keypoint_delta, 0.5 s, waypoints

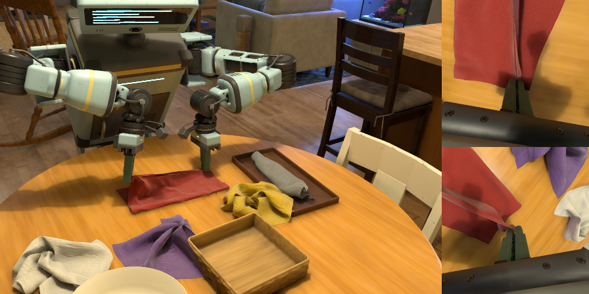R -221 634 1002, -9 92 -37, -2 -37 -93, 3. L -14 695 1181, 5 99 -10, -50 11 86, 2. Base. Camera 717, 2 47 88, 100 -5 0

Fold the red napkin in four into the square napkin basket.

R497491479506505517520506508 L501502501500500506505499498 B500500500
